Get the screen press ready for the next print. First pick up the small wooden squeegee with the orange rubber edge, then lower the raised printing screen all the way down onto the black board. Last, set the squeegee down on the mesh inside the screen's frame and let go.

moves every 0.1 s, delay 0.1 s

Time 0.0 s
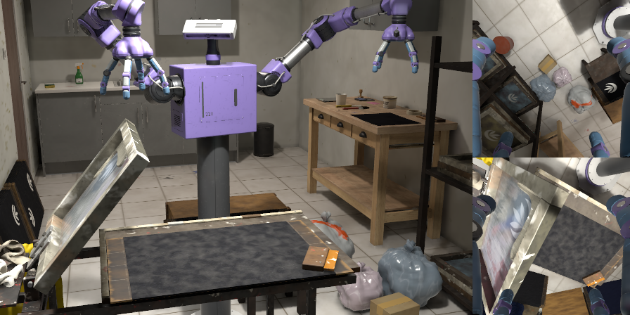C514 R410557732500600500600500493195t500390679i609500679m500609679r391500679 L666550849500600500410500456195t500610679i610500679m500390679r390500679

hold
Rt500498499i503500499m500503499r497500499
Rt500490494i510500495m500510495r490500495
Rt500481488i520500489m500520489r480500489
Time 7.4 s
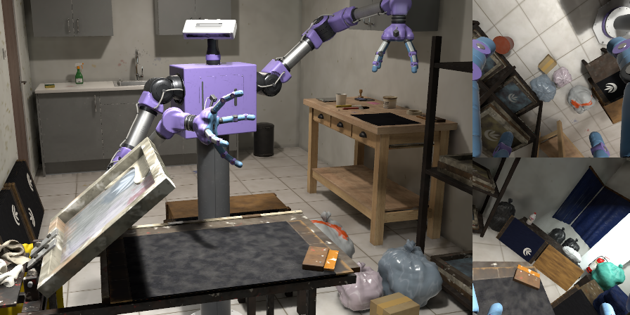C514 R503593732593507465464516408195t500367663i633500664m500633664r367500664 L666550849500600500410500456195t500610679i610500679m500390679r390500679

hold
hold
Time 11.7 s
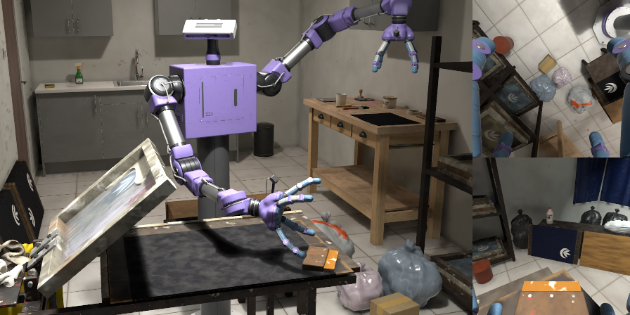C514 R562657681596509473475570434195t500367663i633500664m500633664r367500664 L666550849500600500410500456195t500610679i610500679m500390679r390500679

R518523495501500504500
R514519496501500503500
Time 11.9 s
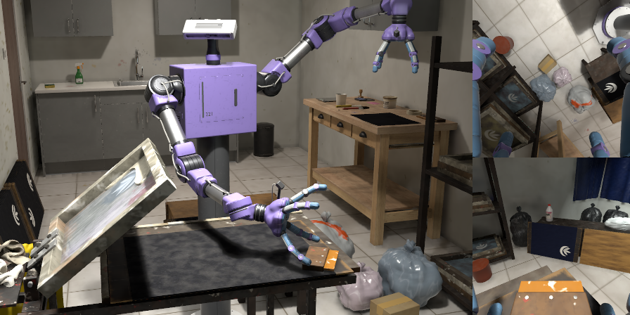C514 R566663680595511472473570434195t500367663i633500664m500633664r367500664 L666550849500600500410500456195t500610679i610500679m500390679r390500679

R510514497501500503500t500504503i495500502m500495502r505500502
R505509498t500507504i490500506m500490506r510500506
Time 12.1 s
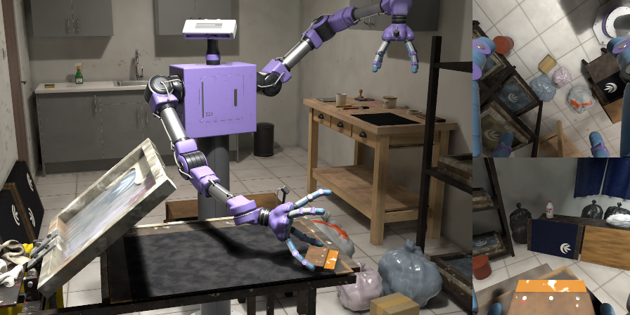C514 R569667679595513473472570435195t500367663i633500664m500633664r367500664 L666550849500600500410500456195t500610679i610500679m500390679r390500679

R501504499t500505504i495500503m500495503r505500503
R499505500t500503503i495500504m500495504r505500504
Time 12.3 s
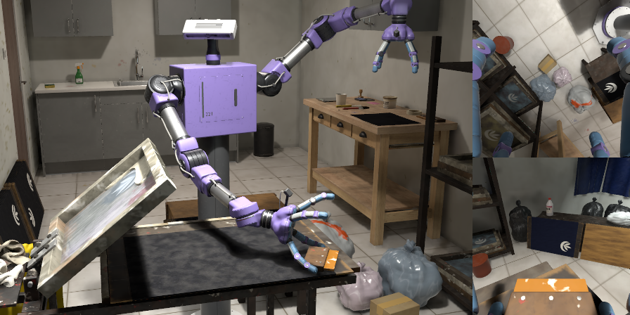C514 R570668679595514473471570435195t500372666i627500667m500628667r372499667 L666550849500600500410500456195t500610679i610500679m500390679r390500679

R499504500t500507507i496500504m499495504r505501504
R499505500t500503503i495500504r505502504
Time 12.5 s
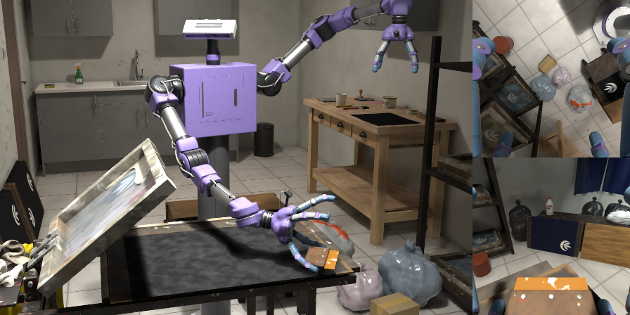C514 R570668679595515473471570435195t500373668i626500669m502626668r374498668 L666550849500600500410500456195t500610679i610500679m500390679r390500679

R500505500t500504503i495500503m498494504r506502504
R500504501t500503501i493500503m497493504r507503504
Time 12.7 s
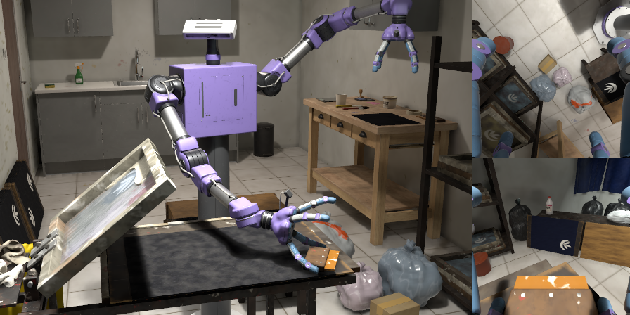C514 R570669679595515473470570435195t500377671i623500671m503625670r375496670 L666550849500600500410500456195t500610679i610500679m500390679r390500679

Rt500510504i484500506m496483507r517504507
Rt500517506i473500509m496472510r529505510
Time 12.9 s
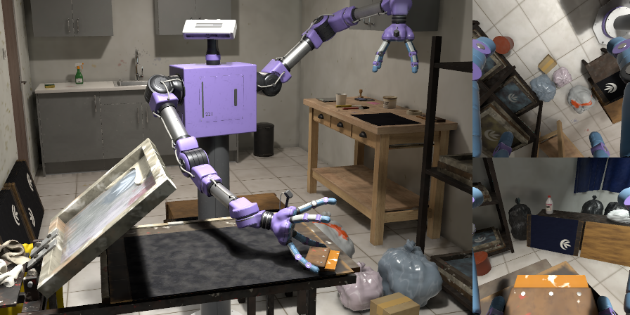C514 R570669679595516473470570435195t500379672i618500673m504623671r377495671 L666550849500600500410500456195t500610679i610500679m500390679r390500679

Rt500515505i476500507m495472509r528505509
Rt500522507i466500507m494461510r539506510
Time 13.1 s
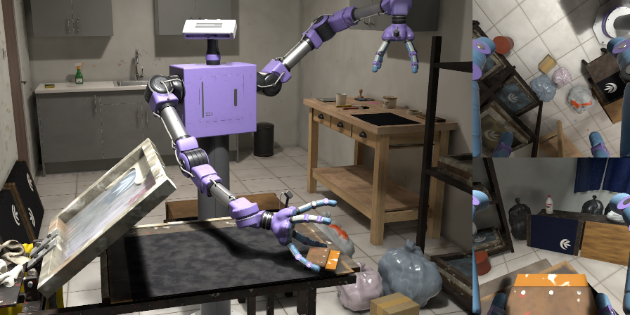C514 R570669679595516473470570435195t500391676i602500679m507611676r389493675 L666550849500600500410500456195t500610679i610500679m500390679r390500679

Rt500493499i516500496m495507500r493505500
Rm494521496r479506496
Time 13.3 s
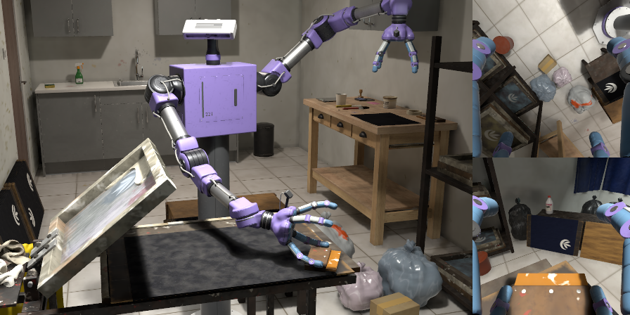C514 R570670679595516473470570435168t500402680i586500683m502589682r411498682 L666550849500600500410500456195t500610679i610500679m500390679r390500679

Rm496531492r469504492
Rm494525491r474506491
